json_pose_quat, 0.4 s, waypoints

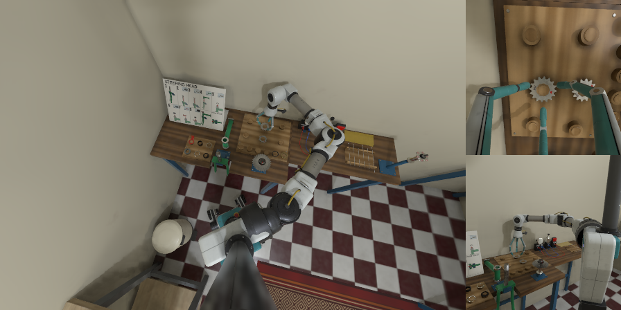R 568 -492 816, 0 0 -100, -43 90 1, 67, tips 0 -40 200, 35 20 199, -35 20 200. Base. Camera 109 -34 1782, 33 -14 -93, -41 -91 0
{"arm": {"position": [0.568, -0.492, 0.816], "rotation": [0.001, 0.219, -0.976, -0.002], "gripper": 0.067, "thumb": [0.000, -0.040, 0.200], "index": [0.035, 0.020, 0.199], "middle": [-0.035, 0.020, 0.200]}, "base": [0.000, 0.000, 0.000]}

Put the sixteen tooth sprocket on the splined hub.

{"arm": {"position": [0.569, -0.493, 0.794], "rotation": [-0.001, 0.202, -0.979, -0.001]}}
